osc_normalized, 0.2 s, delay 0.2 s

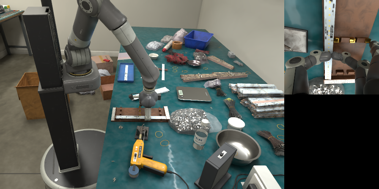R 377 -285 25, 2 6 -100, 30 95 6, 0, tips 0 -13 156, 30 105 171, 0 9 160, -30 103 172. Base. Camera 40 -1093 727, 30 79 -54, 95 -32 5

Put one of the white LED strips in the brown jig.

[0.000, 0.000, 0.000, 0.000, 0.000, 0.000, 0.64, 0.000, -0.007, 0.002, 0.000, 0.043, -0.037, 0.000, 0.000, 0.000, 0.000, 0.011, -0.007, 0.000, 0.000, 0.000]
